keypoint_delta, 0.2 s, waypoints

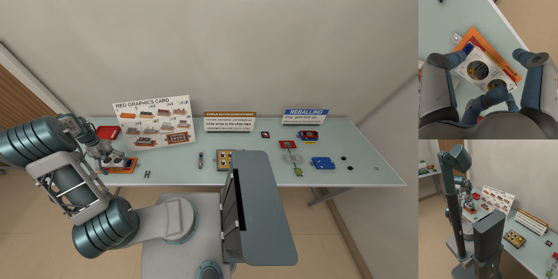R -537 676 387, 0 100 -1, -100 0 1, 122, tips 0 -71 158, 77 0 157, 0 69 158, 24 0 98. Base. Head -90 52. Camera 747, 0 79 62, 100 0 0

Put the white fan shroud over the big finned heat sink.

R500508500485500500515500500t500508501i501500500m500488500r500500500 B500500500
